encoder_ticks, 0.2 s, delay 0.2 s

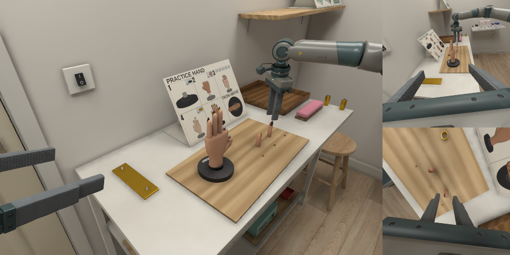R joints 110 65 -110 83 -81 89 -35, 606 -551 117, 0 1 -100, 78 -63 0, 38. L joints 54 42 -12 102 -70 85 -29, 609 210 311, 18 -92 -36, -98 -19 0, 128. Torso joints 580. Base. Camera 257 271 555, 61 -61 -51, -72 -70 -3
3298,2789,801,2990,1121,3063,1649,38,2662,2529,1913,3204,1253,3019,1714,128,580,0,0,2048

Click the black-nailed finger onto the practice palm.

3237,2795,795,3000,1102,2998,1653,38,2662,2529,1913,3204,1253,3019,1714,128,580,0,0,2048
